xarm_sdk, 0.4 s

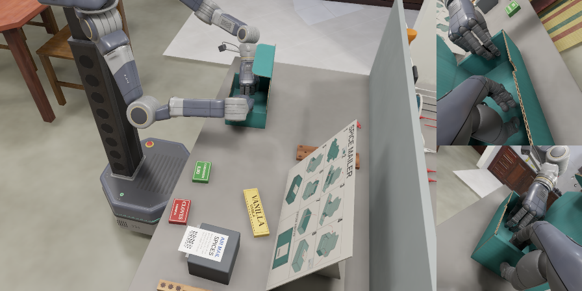R 497 -127 44, 2 25 -97, -9 96 25, 6, tips 16 38 122, 23 59 125, 6 59 124, -11 44 57, -22 41 51. L 483 31 17, 1 -1 -100, -25 97 -1, 17, tips 18 -37 122, 23 -68 125, 6 -70 125, -10 -41 66, -22 -39 60. Base. Camera 699 -1131 942, -19 67 -72, 97 26 -1
right.set_servo_cartesian([496.9, -127.3, 43.8, 165.6, 2.5, -175.4])
right.set_gripper_position(52)
right.move_thumb(15.7, 38.1, 122.1)
right.move_index(23.3, 58.9, 125.0)
right.move_middle(6.2, 59.1, 124.3)
right.move_ring(-10.6, 44.5, 56.5)
right.move_little(-22.4, 41.5, 51.0)
left.set_servo_cartesian([483.0, 31.5, 17.4, -179.4, 0.5, -165.7])
left.set_gripper_position(148)
left.move_thumb(17.5, -37.1, 122.1)
left.move_index(23.2, -68.0, 125.4)
left.move_middle(6.2, -69.6, 125.4)
left.move_ring(-9.5, -40.5, 65.9)
left.move_little(-21.6, -39.2, 59.8)
base.move(0.0, 0.0, 0.0)

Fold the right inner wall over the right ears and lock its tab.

right.set_servo_cartesian([497.8, -127.5, 40.1, 166.6, 0.1, -175.8])
right.set_gripper_position(209)
right.move_thumb(15.5, 25.6, 123.0)
right.move_index(23.3, 69.1, 125.0)
right.move_middle(6.3, 69.3, 124.2)
right.move_ring(-10.5, 42.6, 58.6)
right.move_little(-21.6, 41.7, 51.6)
left.set_servo_cartesian([480.9, 29.0, 80.4, -179.8, 0.1, -165.0])
left.set_gripper_position(276)
left.move_thumb(15.4, -24.6, 124.3)
left.move_index(24.1, -70.6, 125.3)
left.move_middle(6.2, -70.1, 125.5)
left.move_ring(-9.5, -40.5, 66.0)
left.move_little(-21.4, -39.2, 59.9)
